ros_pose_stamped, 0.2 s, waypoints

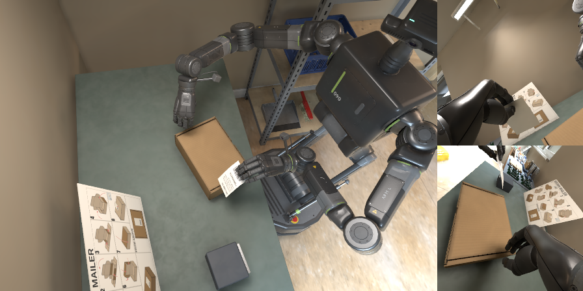R 532 -264 940, -2 -3 -100, 51 86 -4, 14, tips 15 32 124, 21 61 125, 4 62 125, -13 62 122, -28 64 109. L 477 28 1015, 85 -16 -51, -50 10 -86, 0, tips 15 -46 122, 21 -56 125, 4 -56 125, -12 -51 120, -28 -54 109. Base. Camera 802 310 1960, -28 -37 -88, -89 45 9
right_pose: {position: {x: 0.5316, y: -0.2637, z: 0.9398}, orientation: {x: -0.265, y: -0.964, z: 0.017, w: 0.006}}
right_gripper: {position: 0.0145}
right_thumb: {thumb_x: 0.0149, thumb_y: 0.0320, thumb_z: 0.1244}
right_index: {index_x: 0.0209, index_y: 0.0614, index_z: 0.1249}
right_middle: {middle_x: 0.0043, middle_y: 0.0616, middle_z: 0.1249}
right_ring: {ring_x: -0.0129, ring_y: 0.0620, ring_z: 0.1218}
right_little: {little_x: -0.0279, little_y: 0.0640, little_z: 0.1093}
left_pose: {position: {x: 0.4768, y: 0.0280, z: 1.0148}, orientation: {x: -0.553, y: 0.669, z: -0.381, w: 0.317}}
left_gripper: {position: 0.0000}
left_thumb: {thumb_x: 0.0151, thumb_y: -0.0459, thumb_z: 0.1222}
left_index: {index_x: 0.0210, index_y: -0.0557, index_z: 0.1251}
left_middle: {middle_x: 0.0040, middle_y: -0.0565, middle_z: 0.1245}
left_ring: {ring_x: -0.0117, ring_y: -0.0514, ring_z: 0.1201}
left_little: {little_x: -0.0277, little_y: -0.0536, little_z: 0.1094}
base: {forward: 0.0000, left: 0.0000, turn_left: 0.000}

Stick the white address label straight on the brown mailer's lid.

right_pose: {position: {x: 0.5315, y: -0.2639, z: 0.9403}, orientation: {x: -0.265, y: -0.964, z: 0.017, w: 0.007}}
right_gripper: {position: 0.0148}
right_thumb: {thumb_x: 0.0152, thumb_y: 0.0316, thumb_z: 0.1235}
right_index: {index_x: 0.0206, index_y: 0.0612, index_z: 0.1251}
right_middle: {middle_x: 0.0043, middle_y: 0.0605, middle_z: 0.1249}
right_ring: {ring_x: -0.0128, ring_y: 0.0629, ring_z: 0.1217}
right_little: {little_x: -0.0279, little_y: 0.0639, little_z: 0.1093}
left_pose: {position: {x: 0.4901, y: -0.1148, z: 1.0071}, orientation: {x: -0.550, y: 0.671, z: -0.383, w: 0.316}}
left_gripper: {position: 0.0007}
left_thumb: {thumb_x: 0.0154, thumb_y: -0.0583, thumb_z: 0.1170}
left_index: {index_x: 0.0200, index_y: -0.0446, index_z: 0.1207}
left_middle: {middle_x: 0.0043, middle_y: -0.0507, middle_z: 0.1217}
base: {forward: -0.0001, left: 0.0000, turn_left: 0.000}
